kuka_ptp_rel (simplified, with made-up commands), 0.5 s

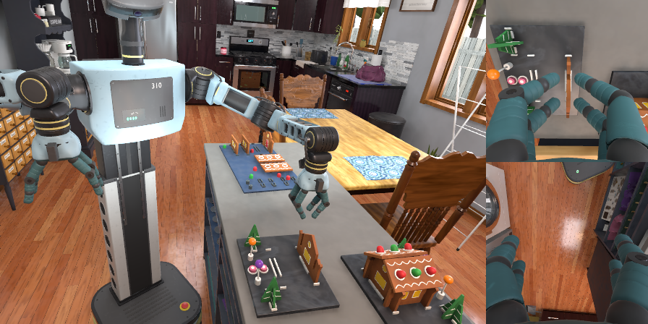R joints -14 101 29 135 -72 93 160, 333 -291 290, 0 0 -100, 36 93 0, 112, tips 19 -66 131, 19 66 131, -19 66 131, -19 -66 131. L joints 70 29 -58 61 -116 99 84, 600 247 168, 0 0 -100, 50 86 0, 17, tips 19 17 131, 19 -17 131, -19 -17 131, -19 17 131. Torso joints 780. Base. Camera 989 -397 653, -65 62 -43, 66 74 8

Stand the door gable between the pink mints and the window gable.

R: PTP_REL {A1 -0.03, A2 0.08, A3 0.02, A4 -0.01, A5 0.04, A6 -0.05, A7 0.02}
L: PTP_REL {A1 -3.58, A2 7.17, A3 1.47, A4 10.22, A5 1.78, A6 1.16, A7 2.32}
L: GRIP(21.5)
L: SET_thumb({thumb_x 0.0, thumb_y 3.5, thumb_z 0.0})
L: SET_index({index_x 0.0, index_y -1.9, index_z 0.0})
L: SET_middle({middle_x 0.0, middle_y -2.5, middle_z 0.1})
L: SET_ring({ring_x 0.0, ring_y 1.9, ring_z 0.0})
